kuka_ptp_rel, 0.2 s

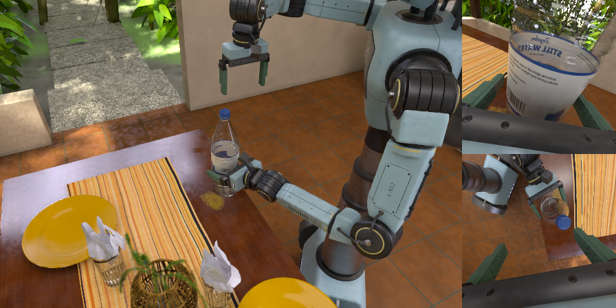R joints 95 2 -81 83 -87 100 129, 418 64 387, 2 1 -100, 74 67 1, 110. L joints -3 19 -26 99 -142 13 -22, 466 96 106, 82 -52 -25, -53 -85 2, 110. Torso joints 373. Camera 232 898 853, 20 -74 -64, -97 -26 0

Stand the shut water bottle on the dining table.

R: PTP_REL {A1 0.51, A2 2.92, A3 0.71, A4 6.00, A5 1.50, A6 0.54, A7 3.31}
R: GRIP(109.2)
L: PTP_REL {A1 -3.61, A2 2.24, A3 0.99, A4 3.52, A5 0.54, A6 -0.62, A7 -0.05}
